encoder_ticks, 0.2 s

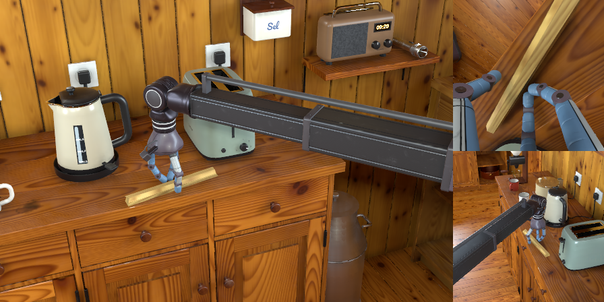R joints -85 272 270 -1 -88 28, 138 986 25, 2 3 -100, 54 84 3, 33, tips 0 -56 147, 7 4 147, -8 4 147. Torso joints 671. Camera -1017 245 857, 79 38 -48, 43 -90 -2
1079,272,270,2037,1044,2363,33,0,-56,147,7,4,147,-8,4,147,671

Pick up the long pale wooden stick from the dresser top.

1079,271,270,2037,1044,2363,33,0,-56,147,7,4,146,-8,5,147,665
